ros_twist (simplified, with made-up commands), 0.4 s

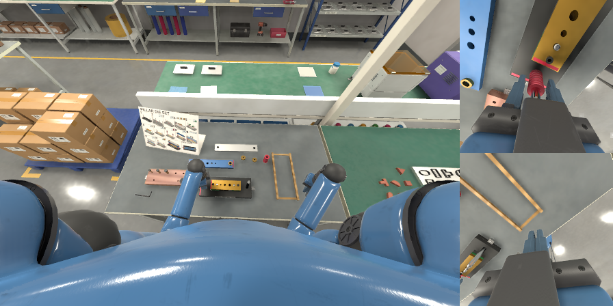R 317 -382 178, 1 0 -100, -57 -82 0, 5. L 386 152 74, 0 0 -100, -97 -22 0, 45. Base. Head 0 60. Camera 97 0 928, 50 0 -87, 0 -100 0

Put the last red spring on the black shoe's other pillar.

right_twist: {linear: {x: 0.064, y: 0.033, z: 0.036}, angular: {x: -0.08, y: -0.14, z: 0.08}}
right_gripper: {position: 0.045}
left_twist: {linear: {x: 0.001, y: 0.000, z: 0.097}, angular: {x: 0.00, y: 0.00, z: 0.00}}
left_gripper: {position: 0.045}
cmd_vel: {linear: {x: 0.000, y: 0.000}, angular: {z: 0.000}}
head: {pan: 0.00, tilt: 0.00}
